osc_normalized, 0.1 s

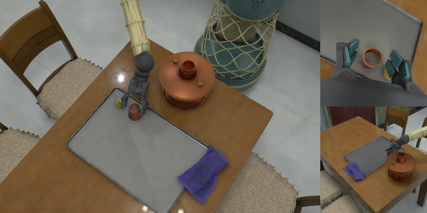R 894 -486 872, 63 -11 -77, -17 -98 0, 82. Camera 1433 -250 2181, -40 -8 -91, -21 98 0

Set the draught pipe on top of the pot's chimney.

[0.003, -0.001, -0.008, 0.000, 0.000, 0.000, -0.47]
